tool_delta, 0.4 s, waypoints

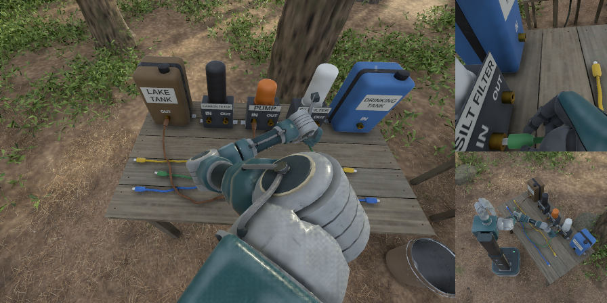R 316 588 501, -8 75 66, 93 29 -22, 4, tips 13 34 124, 19 61 127, 6 45 62, -10 43 55, -22 42 50. Base. Head -53 56. Camera 1461, 0 83 56, 100 0 0

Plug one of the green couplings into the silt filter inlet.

R502498503500501500496t507534484i503465481m500500500r500500500l501499501 B500500500
